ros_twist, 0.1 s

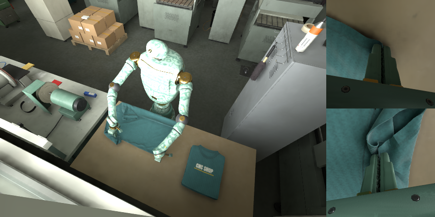R 609 -112 24, 20 3 -98, 96 17 20, 2. L 543 330 14, -20 -4 -98, 96 18 -20, 2. Base. Camera 901 550 1283, -50 -30 -81, -53 84 2

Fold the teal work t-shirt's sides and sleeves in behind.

right_twist: {linear: {x: 0.008, y: -0.004, z: 0.033}, angular: {x: -0.01, y: 0.06, z: 0.00}}
right_gripper: {position: 0.001}
left_twist: {linear: {x: 0.002, y: 0.000, z: 0.013}, angular: {x: 0.00, y: 0.00, z: 0.00}}
left_gripper: {position: 0.000}
cmd_vel: {linear: {x: 0.000, y: 0.000}, angular: {z: 0.00}}
